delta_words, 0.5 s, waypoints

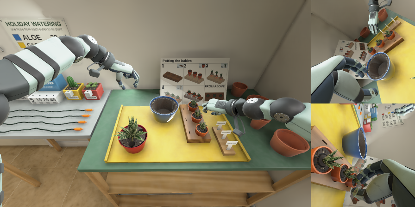R 254 414 429, 13 84 52, -86 -17 48, 18, tips 13 24 104, 20 54 105, 5 55 105, -8 34 55. L -112 288 459, 8 99 7, -94 10 -33, 36, tips 13 -15 104, 20 -64 105, 5 -64 105, -8 -34 55. Base. Camera 550, 0 64 76, 100 0 0

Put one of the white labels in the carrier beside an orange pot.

R right 26 down 3 near 10 tipnear 7 cw 32 close 1t500500501i500499500m500499500r500500501 L away 1 tipaway 0 open 1t500500500i500500500m500500500r500500499 B500500500
